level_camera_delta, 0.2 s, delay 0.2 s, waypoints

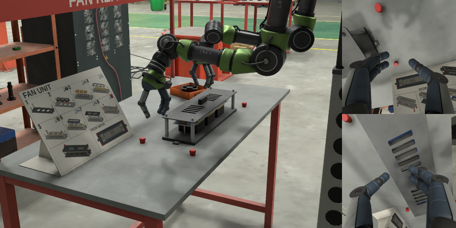R 125 491 1839, 3 100 -2, 69 -4 -72, 41, tips 0 -30 145, 12 28 146, -12 29 147. L -65 499 1488, 0 100 0, -79 0 -62, 42, tips 0 30 145, 12 -29 147, -12 -29 147. Base. Camera 647, 0 32 95, 100 1 0

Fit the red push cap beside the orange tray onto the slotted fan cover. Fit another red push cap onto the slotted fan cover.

R504499631503563501501t500500500i500500500m500500500 L473549538500503500499t500500500i500500500m500500499 B500500500
